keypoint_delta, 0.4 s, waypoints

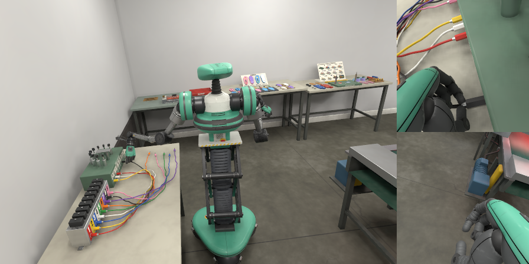R 495 732 1862, -9 94 32, 99 12 -8, 7, tips 18 31 106, 18 63 108, 6 43 74, -10 40 66, -22 39 60. L -647 922 1599, -32 95 2, -26 -11 96, 0, tips 15 -38 105, 19 -53 108, 7 -45 62, -10 -43 56, -22 -42 50. Base. Camera 1766, -4 40 91, 100 9 0

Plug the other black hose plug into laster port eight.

R500500500496499500505501500t500500501i500500500m500500500r500500499l500500500 L501501500499500505502501496t505484490i505520486m500499498r499500498l500500499 B500500500
